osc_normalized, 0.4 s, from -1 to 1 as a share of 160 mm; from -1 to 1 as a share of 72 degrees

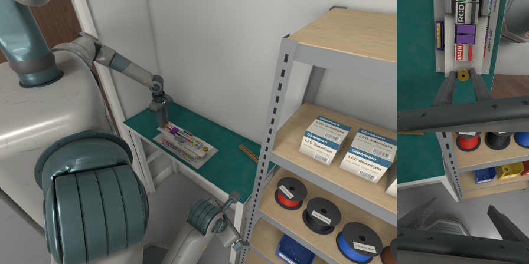R 373 -161 133, 46 12 -88, 3 -99 -12, 128. L 409 563 72, 0 -1 -100, -86 -51 1, 37. Base. Camera 122 -442 883, 34 67 -66, 87 -49 -5

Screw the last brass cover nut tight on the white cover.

[0.000, 0.000, 0.000, 0.000, 0.000, 0.000, -1.00, -0.001, 0.001, 0.004, 0.000, -0.007, -0.546, 0.82, 0.000, 0.000, 0.000]
